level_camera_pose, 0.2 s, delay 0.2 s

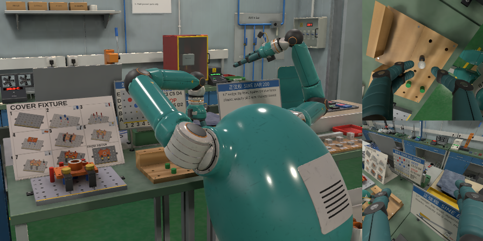R 264 144 1712, -77 42 49, 49 -11 86, 126, tips 0 -75 146, 12 74 147, -12 74 147. L 52 432 1505, -1 100 1, 74 1 -67, 34, tips 0 26 146, 12 -25 147, -12 -25 146. Base. Camera 547, 0 23 97, 100 1 0
R566536678423542549549489586126t500500500i500500500m500500500 L513608626499600501574501433034t500500500i500500500m500500500 B500500500

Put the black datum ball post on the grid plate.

L513613626499600501574501433026t500496499i500503500m500503499
